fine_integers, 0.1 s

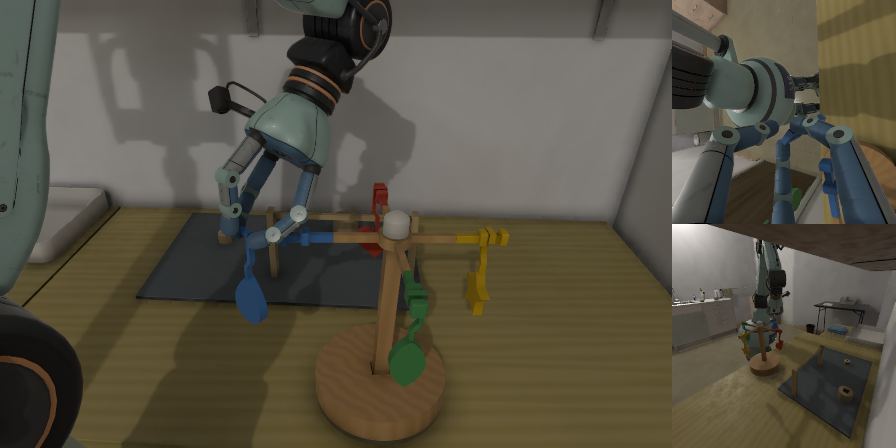R 182 -189 295, -36 55 -75, 39 -64 -66, 18, tips 0 -15 145, 16 7 146, -16 8 146. Base. Camera -265 -177 550, 84 -21 -50, -25 -97 0
18200,-18853,29487,-23447,-6745,2751,1760,0,-1547,14519,1573,719,14595,-1593,754,14612,0,0,0

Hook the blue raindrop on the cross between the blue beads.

16674,-20331,29787,-24025,-3398,1495,282,0,-1585,14477,1173,644,14426,-1182,671,14474,2,-5,0
